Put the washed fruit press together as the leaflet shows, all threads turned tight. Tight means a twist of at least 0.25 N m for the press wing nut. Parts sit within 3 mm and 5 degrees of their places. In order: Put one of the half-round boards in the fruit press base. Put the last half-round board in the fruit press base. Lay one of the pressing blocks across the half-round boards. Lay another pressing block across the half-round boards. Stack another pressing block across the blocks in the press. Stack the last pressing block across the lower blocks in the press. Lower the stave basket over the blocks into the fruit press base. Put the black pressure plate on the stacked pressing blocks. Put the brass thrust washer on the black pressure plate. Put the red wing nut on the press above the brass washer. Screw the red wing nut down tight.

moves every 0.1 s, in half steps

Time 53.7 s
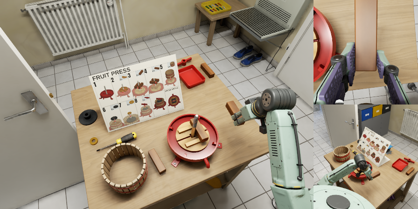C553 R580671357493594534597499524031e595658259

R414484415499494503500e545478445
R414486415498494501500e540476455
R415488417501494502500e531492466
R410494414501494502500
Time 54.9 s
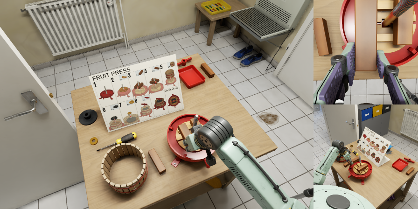C553 R526670333489594532594499535031e595650259

R483504544
R493502523
hold
R501500502
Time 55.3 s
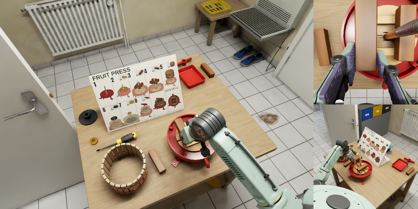C553 R524671338488594532593500536031e593650263

hold
R503502501
R510512505
R518526509500498500500
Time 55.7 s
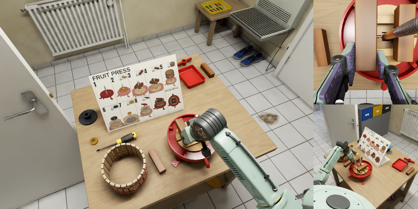C553 R526673339488594532593500536031e593651263

R523536513
R524538515e506518487
R518534511
R510528505
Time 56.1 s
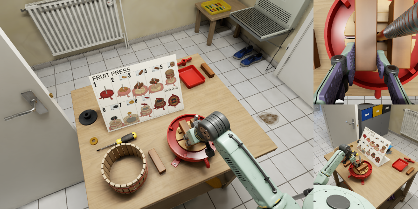C553 R530681342488594532593500536031e594656259

R505522503
R503518501500498500500
R500510500
hold
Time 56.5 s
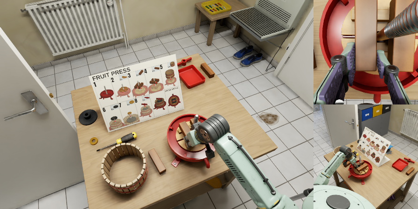C553 R530683342487594532593500537031e595657259

hold
R500500500500500500510
R500500500500500500508
hold
R500494500
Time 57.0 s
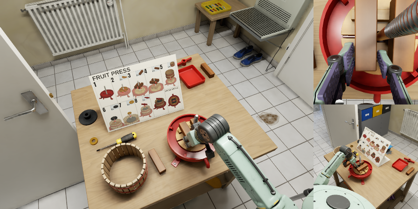C553 R530683342487594532593500537040e595657259

R500474500
R497452499500500500522
R491450492e497466509
R479462482500498500500
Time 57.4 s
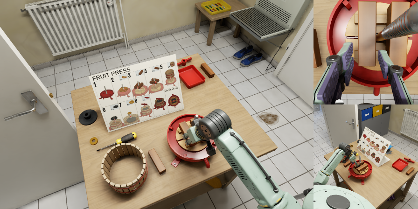C553 R529675341487594532593500537043e594653261

R452486459501494502500
R426510438503490501500e498504501
R417540429503490501500e496514501
R416558425501490502500e493522504
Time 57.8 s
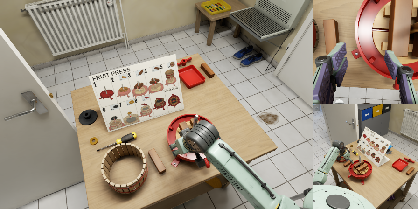C553 R516677329485594532590500543062e594653261

R427564434501492502500e495528504
R437560443501492502500
R452542459501492502500
R468522475499494503500
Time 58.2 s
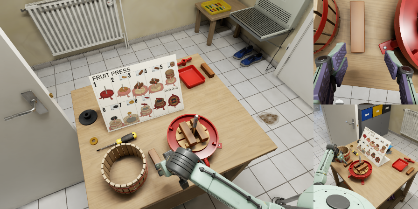C553 R502689317483593532588499548062e592658263

R484508489499496503500
hold
hold
hold
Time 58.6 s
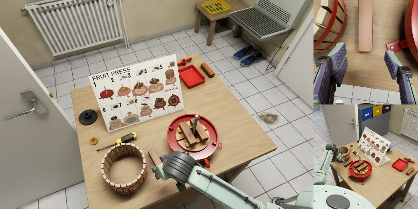C553 R500690315482593532587500549062e592658264

R496524506500500500491
R490548514500502500483
R486564522
R488560521e495524510
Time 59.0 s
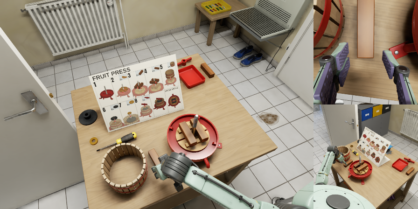C553 R498698318482593532587500548051e590663266

R491548516
R495532510500500500479
R497514505
hold
